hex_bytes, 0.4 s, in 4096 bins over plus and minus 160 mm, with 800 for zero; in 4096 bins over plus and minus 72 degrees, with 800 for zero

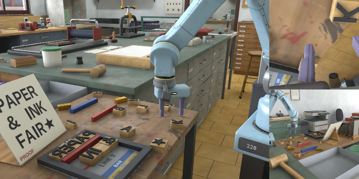R 93 319 768, 1 100 0, 99 -1 17, 53. Base. Camera 388, 0 30 95, 100 0 0

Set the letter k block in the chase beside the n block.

8ED91684A80D80199B446800800800
